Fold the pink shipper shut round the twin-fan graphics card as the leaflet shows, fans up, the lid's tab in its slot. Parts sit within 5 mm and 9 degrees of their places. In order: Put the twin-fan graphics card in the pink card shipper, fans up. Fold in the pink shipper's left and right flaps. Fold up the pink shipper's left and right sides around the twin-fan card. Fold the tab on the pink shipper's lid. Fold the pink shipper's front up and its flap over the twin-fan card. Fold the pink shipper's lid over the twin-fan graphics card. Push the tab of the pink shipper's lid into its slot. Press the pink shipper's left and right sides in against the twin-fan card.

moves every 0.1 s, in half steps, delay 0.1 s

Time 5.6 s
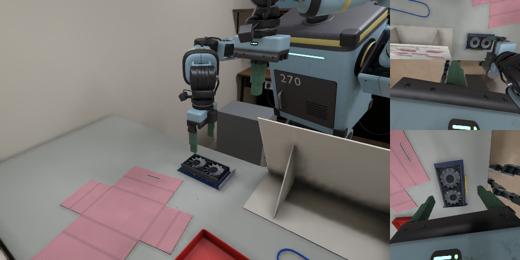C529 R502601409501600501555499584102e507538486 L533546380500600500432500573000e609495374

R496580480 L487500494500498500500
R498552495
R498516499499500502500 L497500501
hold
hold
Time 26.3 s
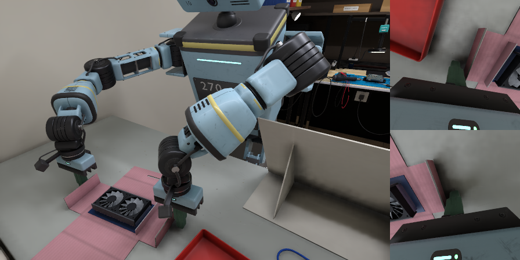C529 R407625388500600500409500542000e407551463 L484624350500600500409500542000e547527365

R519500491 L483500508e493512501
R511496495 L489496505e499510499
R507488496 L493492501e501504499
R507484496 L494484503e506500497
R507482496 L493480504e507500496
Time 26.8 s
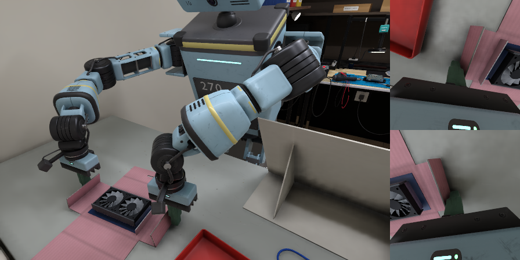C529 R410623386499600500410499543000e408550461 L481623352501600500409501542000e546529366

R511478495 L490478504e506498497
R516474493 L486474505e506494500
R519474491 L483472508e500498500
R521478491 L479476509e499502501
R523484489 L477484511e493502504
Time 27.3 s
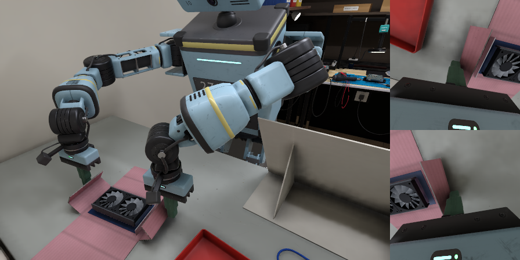C529 R412617385499600500410499543000e408547461 L479616353501600500409501542000e547529365

R527488488 L474488514e486498508
R530494485 L471496514
R533502485 L470502515
R533508485 L470506515
R529504486 L471502514
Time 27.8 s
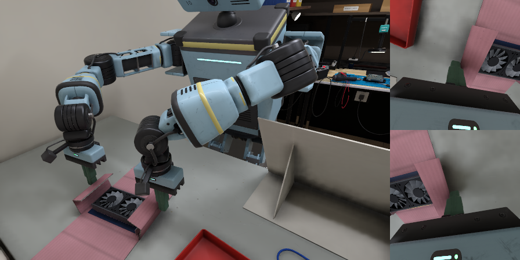C529 R418615382499600500409499542000e410546458 L473614356500600500409501542000e543529367

R524500488 L476502512
R520502489 L480502511
R519504491 L481504509
R514504492 L484504507
R509502495 L490502504
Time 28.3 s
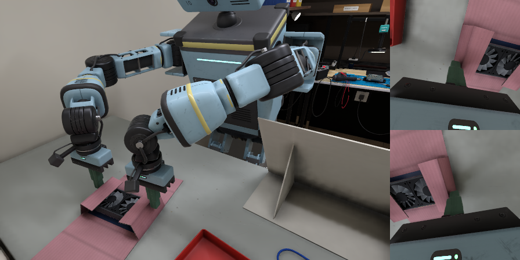C529 R424615380500600500409500542000e412546455 L467614358500600500409500542000e538531370

hold
L499500501
hold
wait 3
Le496490504
Le487474512
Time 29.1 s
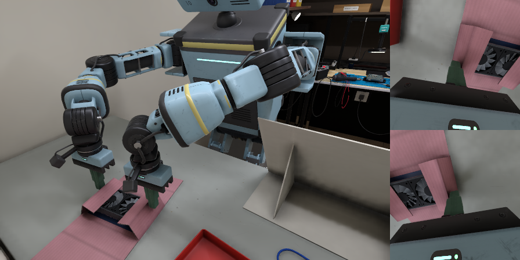C529 R425615379500600500409500542000e413547454 L466615359500600500409500542000e537532370

Le483470517
Le481468521
Le480470522
Le480474522
Le483476522
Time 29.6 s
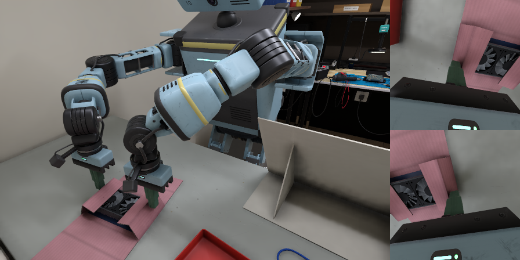C529 R425615379500600500409500542000e413546454 L466614359500600500409500542000e533524375

hold
hold
hold
R486500508 L516502493
R469502516 L533502485e532496475
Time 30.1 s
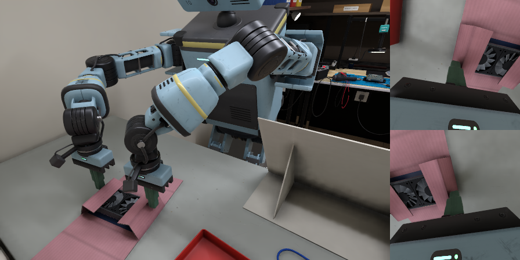C529 R425615379500600500409500542000e413546454 L466614359500600500409500542000e530521378

R454506522 L546506478e547498466
R451510522 L550510477e549508461
R457520519 L541518480e545518466
R469530516 L530530485e532530472
R486534508 L513536493e519536482
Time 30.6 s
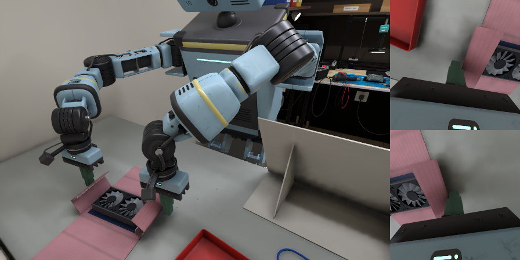C529 R414618384500600500409500542000e408548460 L477617354500600500409500542000e541522369

R503530497 L494530503e503538492
R521518488 L477518511e489536500
R533508485 L467508515e483532505
R536502485 L467502515e481526507
R530500485 L471498514e483516508
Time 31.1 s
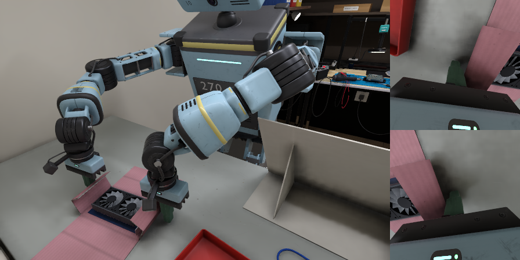C529 R416624383500600500409500542000e410551458 L475623355500600500409500542000e541532367

R521502491 L480500511
R513500493 L484500507
R506500497
hold
hold
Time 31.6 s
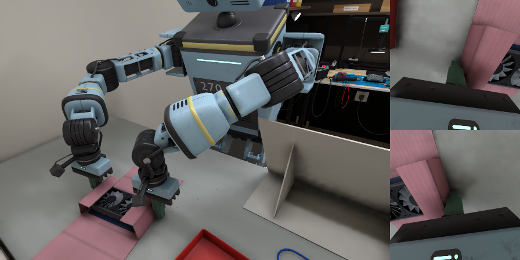C529 R421624381500600500409500542000e412551456 L470623357500600500409500542000e538535369

hold
B499500500
B498499500
B497499501
B497498501
B496498501
R503500500 B495498501
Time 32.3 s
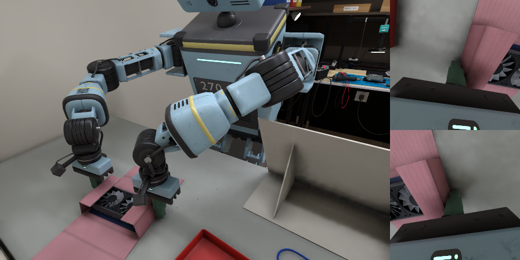C529 R421624382500600500409500542000e412551456 L470623358500600500409500542000e539535370

B494497501
B494497501
B493496501
B493496502
B492496502
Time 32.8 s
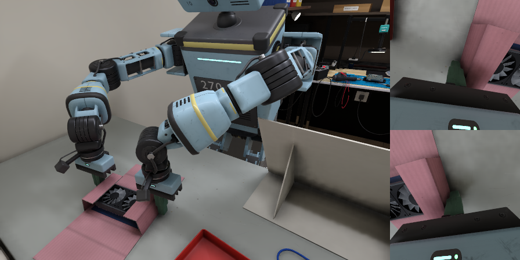C529 R422624385500600500409500542000e413551460 L471623361500600500409500542000e539535374

B492496502
B491496502
B491495502
B491495502
B491495502
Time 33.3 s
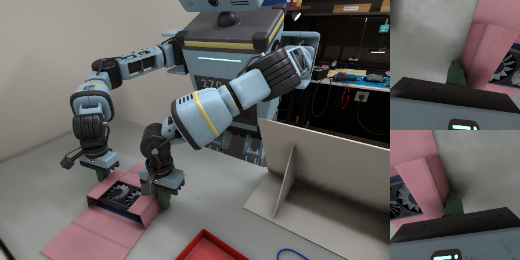C529 R423624389500600500409500541000e413551464 L473623366500600500409500541000e541535379

B490496502
B490496502
B491495502
B491495502
B491495502
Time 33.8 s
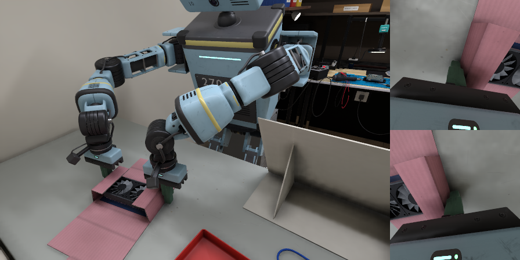C529 R425624394500600500409500540000e414551469 L475623371500600500408500540000e542535385

B491496501
B492496501
B492496502
B492496502
B493497502
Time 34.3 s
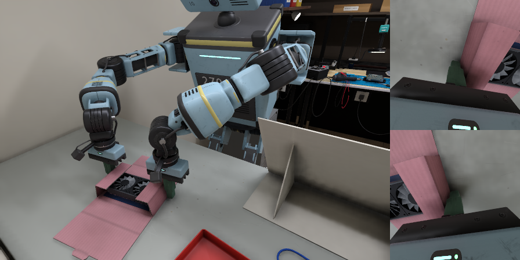C529 R426624399500600500408500540000e415551473 L476623376500600500408500540000e543535390

B494497501
B495497501
B495497501
B496498501
B497499501
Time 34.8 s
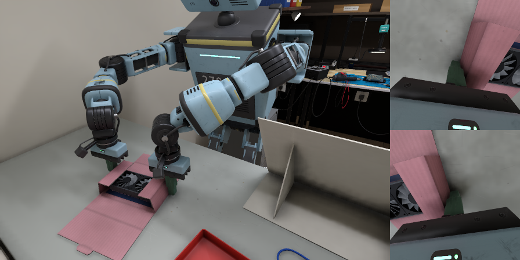C529 R427624402500600500408500539000e415551476 L476623379500600500408500539000e544535394

B498499500
B498499500
hold
hold
hold
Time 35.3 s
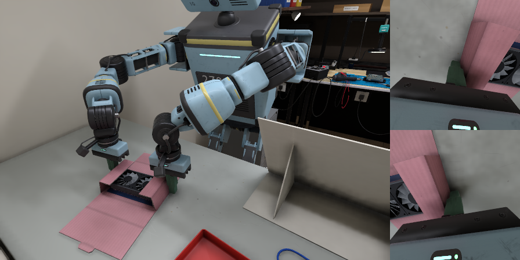C529 R427624403500600500408500539000e415551477 L477623381500600500408500539000e544535395

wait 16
R504500502 L497500503
R508500509500504500500 L495500507500504500500
R512502522500508500500 L497500511501508501500
R516502539500514497500 L496500520501514501500
R521502554500520497500 L496500525501520501500
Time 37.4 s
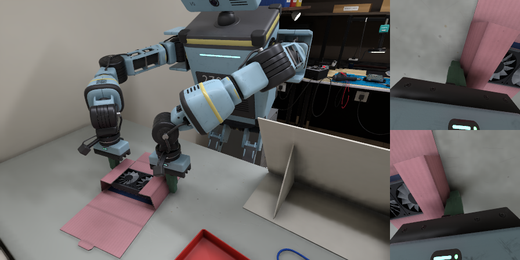C529 R428624405499600500409499542000e414551479 L477623381500600500409500541000e544535395

R526502565500524497500 L494498532501526501500
R529502571500526497500 L492498536501528501500
R531500574500528497500 L489498539501530501500
R534500574499528499500 L488498540501530501500
R534500571497528497500 L488498540501530501500e488492508
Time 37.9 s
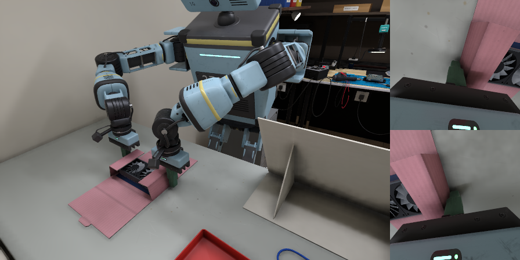C529 R433624423499600501421499561000e405550492 L476623388500600500421501561000e544534395

R534500571499528496500 L488498543501530501500
R536500570500528497500 L486498545501530501500
R536500564500528497500 L483500544503530503500
R534500559500526497500e488496532 L483500542503528503500
R531500553499524499500 L485498543503526503500
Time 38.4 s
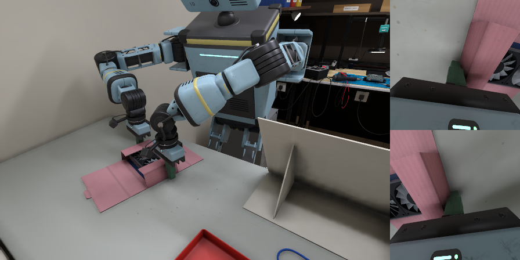C529 R441624442499600500440499580000e400550504 L474623397501600499439501580000e541533397

R526500544499520499500 L485498540503520503500
R522500534500516497500 L487498533504516502500
R515500516 L492498524504510502500
hold
hold
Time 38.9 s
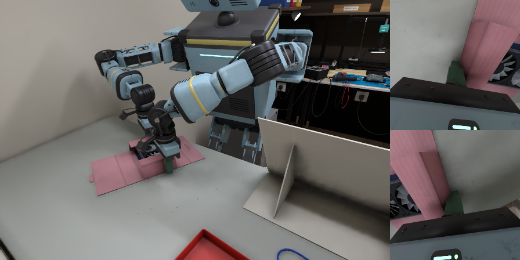C529 R446624453499600501453499588000e398550510 L471623404501600499453501588000e539533399

hold
hold
R486474518496514498500 L505474488503516503500
R467450532495528497500 L515450465503530503500e535472482
R452454521497536497500 L527452465501534501500e541472480
R446474500499538499500 L532476485503536500500e535484482
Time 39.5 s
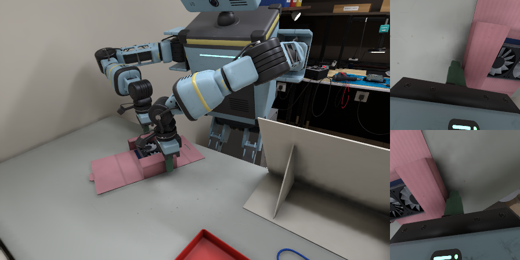C529 R443619457500600499463501593000e396548517 L473618400499600500463500593000e543530397

R440488478499536499500 L534492499503536500500
R438496467500536500500 L534496508500536500500
R437500462501538499500 L535500515500536500500
R440502463500538500500 L534500518500536500500
R441502461500536500500 L534502520500536500500
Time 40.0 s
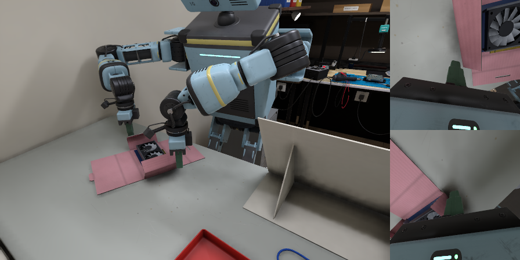C529 R427615452501600499498501600000e396546522 L482614400499600501497499600000e552527393

R443500460500536500500 L534502520500536500500e523488493
R446500454499536501500 L531502520500536500500e517488495
R456502448496536504500e506496465 L530502524500536500500
R466504441494536505500e508498458 L528506531500536500500
R472502436491536505500e511502455 L526504535500536500500
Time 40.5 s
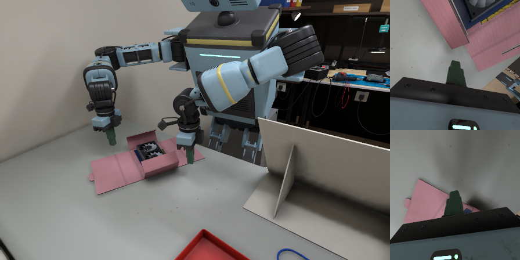C529 R412616440500600498532502595000e397547515 L491615406499600501531499595000e558525390

R477506432490534507500 L525506542500536500500
R481504428491534508500 L520506549500536500500
R484508428493536507500 L518510553500536500500
R482504425491536508500 L515508556500536500500
R481504428491534508500 L514506555500536500500
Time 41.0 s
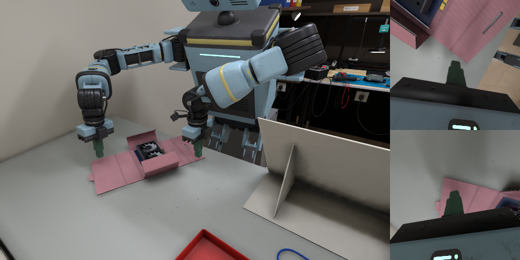C529 R406617421493599492562510578000e401548500 L497617419499600501562500579000e558524390

R481504431490534507500 L514506555500536500500e483494508
R481504431490536507500 L515508556500536500500e475496511
R483506432491534508500 L515510553500536500500e477500510
R486512445493526507500 L512514540500528500500
R491516463496516504500 L506518524500516500500
